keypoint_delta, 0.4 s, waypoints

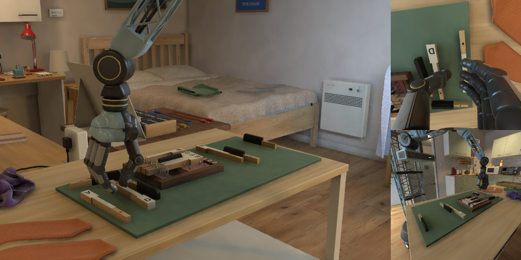R -199 391 1003, -4 100 -3, -83 -5 -55, 18, tips 0 -21 176, 30 20 178, 0 19 178, -30 19 179. Camera 473, 0 26 97, 100 0 0

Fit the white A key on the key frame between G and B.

R485511471499501504500500488t500501500i500500500m500500500r500500500
